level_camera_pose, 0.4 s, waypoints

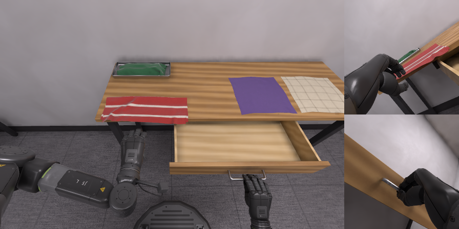R 292 640 175, 2 32 95, -2 -95 32, 0, tips 15 43 123, 20 52 124, 4 49 124, -12 54 122, -28 56 110. L -110 524 278, 1 73 69, 0 69 -73, 21, tips 15 -29 124, 21 -65 125, 4 -64 125, -13 -65 121, -27 -67 109. Base. Head 0 50. Camera 1379, 0 79 61, 100 0 0
R573660294502532595498405532000t500500500i500500500m500500500r500500500l500500500 L472631320501573569500569427021t500500500i500500500m500500500r500500500l500500500 B500500500 E500500

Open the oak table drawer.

R573660290501532595499405532000t506536479i500482491m501491495r501495497l501496499 L472631320501573569500569427020i499501500
